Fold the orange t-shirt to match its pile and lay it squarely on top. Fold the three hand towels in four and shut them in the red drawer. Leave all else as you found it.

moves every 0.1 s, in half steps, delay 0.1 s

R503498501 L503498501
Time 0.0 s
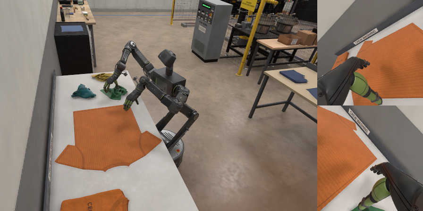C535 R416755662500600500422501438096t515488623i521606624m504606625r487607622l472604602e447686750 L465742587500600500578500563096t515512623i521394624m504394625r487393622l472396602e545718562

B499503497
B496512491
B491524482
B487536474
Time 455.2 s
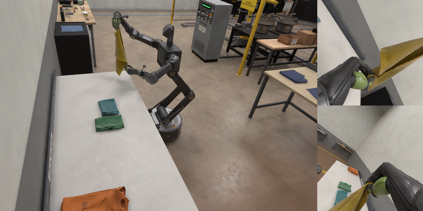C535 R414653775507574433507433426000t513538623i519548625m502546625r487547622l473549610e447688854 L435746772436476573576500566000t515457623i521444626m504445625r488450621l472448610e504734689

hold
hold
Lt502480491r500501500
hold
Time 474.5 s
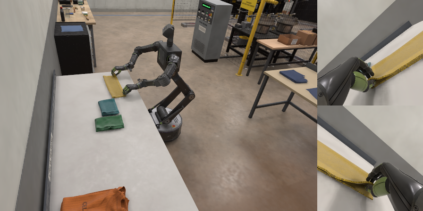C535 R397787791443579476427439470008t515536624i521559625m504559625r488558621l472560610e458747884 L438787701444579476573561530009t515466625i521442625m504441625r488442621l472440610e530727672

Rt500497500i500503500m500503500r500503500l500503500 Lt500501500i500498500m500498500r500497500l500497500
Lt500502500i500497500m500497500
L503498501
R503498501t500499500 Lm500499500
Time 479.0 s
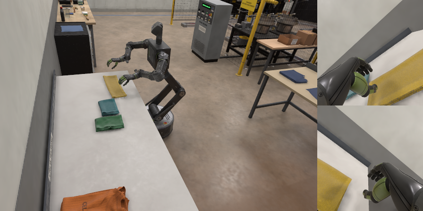C535 R384771806444579474428439468040t514519624i521574625m504574625r487575622l472577610e432740903 L428770717445579474572561532040t515481624i521426625m504426625r487425622l472423610e518721679

hold
hold
hold
R493504503500500500500
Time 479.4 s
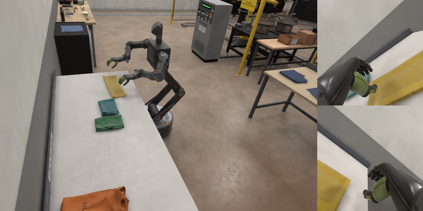C535 R385769806444579474428438468040t514519624i521574625m504574625r487575622l472577610e429741904 L429770717444579474572562533040t515481624i521426625m504426625r487425622l472423610e516721680

hold
R499500503
hold
hold
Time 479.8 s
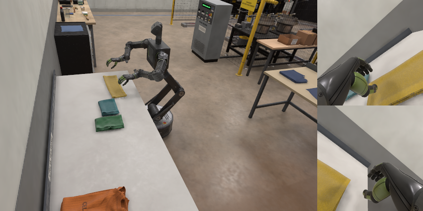C535 R384770806444579474428438468040t514519624i521574625m504574625r487575622l472577610e429741904 L427770717444579474572561532040t515481624i521426625m504426625r487425622l472423610e515721680

hold
R498496510 L495494509501506497500
R494494522500502500500l500501500 L487490519499512494500t500501500i500499500m500499500r500499500l500499500
R493492534 L479486531500520491500
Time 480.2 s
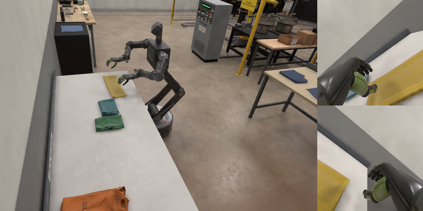C535 R384770807444579475428438468040t514519624i521574625m504574625r487575622l472577610e430740904 L427769718445580476574560530040t515481624i521426625m504426625r487425622l472423610e516721680

R492492541501504497500t501499500i500501500m500501500r500501500 L476482539501526488500t500502500i500498500m500498500r500498500l500498500
R493490543501504497500 L475480542502528486500i500499500r500499500
R493488543499504498500 L473482543502530486500i500499500r500499500
R493490543499504498500 L473484543501530488500r500499500e477472503
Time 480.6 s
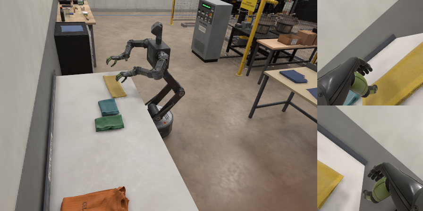C535 R382768815444579476427439469041t515519624i521575625m504575625r487575622l472577610e433737911 L422767726448584485582554518043t514482624i521424625m504424625r487424622l472421610e513717680

R492492541502504499500t500499500i500501500m500501500r500501500l501501500 L472484541501530488500t501502500i500499500m500499500r500498500l500499500
R492492536502504499500 L474486540503528488500i500499500
R492492536501504497500 L472490541502528486500i500498500m500498500l500498500
R494490536499504498500 L472490541501528487500t500501500
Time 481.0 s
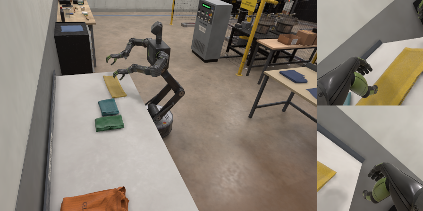C535 R379767824445580479425441471043t515518624i521576625m504576625r487576622l473578610e437733917 L415764736456590499590544498046t515484624i521423625m504423625r487422622l472420610e508711681

R496492535500504500500t500499500r500501500l500501500 L474492540501528488500t500501500r500499500e463464516
R497494532502504499500 L475494542499528487500
R496492530501504497500i500501500m500501500 L475496542496528486500t500501500
R495490528501504497500 L472496541494528487500
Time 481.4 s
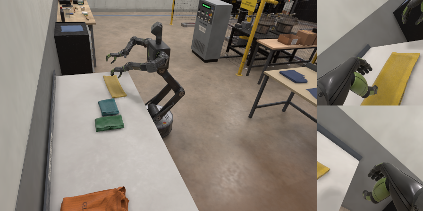C535 R378766831445581481423442473044t515517624i521576625m504576625r487577622l473579610e441730921 L409763745466594507591535478048t515485624i521422625m504421626r487421621l472419610e500703684

R495494528501504497500 L472500541493528488500t500501500i500499500m500499500r500499500l500499500
R495494528501504497500 L474500540493528488500
R497494528501506497500t500499500r500501500l500501500 L476500539493526488500t500501500e444434562
R499494522 L480498533493522490500e451438563
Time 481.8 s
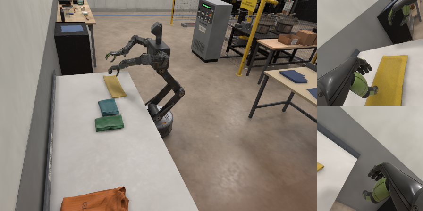C535 R376765838446582483421443475045t515517624i521577625m504577625r487577622l473579610e445727924 L403764754477597508587524458049t515485624i521421625m504421626r487420621l472418610e488691693

R500494515499502498500 L484498524495516493500e461452556
R499494513499502498500 L486498517496514495500e473482534
R499494513502504499500i500501500m500501500 L484500522495516493500i500499500l500499500e475520513
R498494516502504499500 L480500533493522490500e469550503
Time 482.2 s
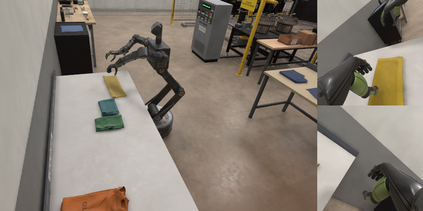C535 R375764842447583484420445477046t515516624i521577625m504577625r487578622l473580610e447725926 L398764760484598506582517446050t515486624i521421625m504421626r487420621l472418610e479681704

R499494518501504497500t500499500 L476504541494528485500t500501500m500499500r500499500e461566506
R498494521501504497500 L476504545494530485500
R500494520501504497500 L478506545493528488500
R499492518501504497500 L478506545492528491500
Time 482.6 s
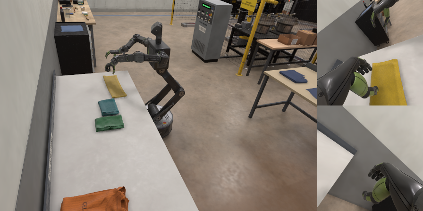C535 R374764846448584487418446479047t515516624i521578625m504578625r487578622l473580610e449723928 L393765769495600504571506430051t515486624i521420625m504420626r487419621l472417610e471693706

R501494517501504497500 L480512544490528491500
R500494515501504497500 L482520543489528494500
R501494513 L483528545489528494500
R501492513501502497500 L483536547488528492500
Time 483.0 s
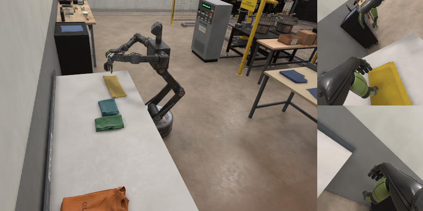C535 R374763850449586489417448481047t515516624i521578625m504578625r487578622l473580610e451722929 L388769778502600496555496416052t515487624i521420625m504420626r487419621l472417610e461702717

R501494513500502496500 L485536541489526494500e463528575
R501494508499502498500 L488528532490520498500e475522561
R503494503500502500500 L494516520493512499500
hold
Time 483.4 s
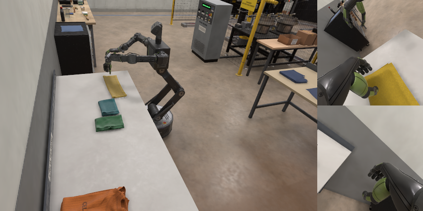C535 R374762852451586489415450482047t515516624i521578625m504578625r487578622l473580610e452720930 L385777786505599488539487409052t515487624i521420625m504420626r487419621l472417610e453708731

L502498499
hold
R502498499
hold
hold
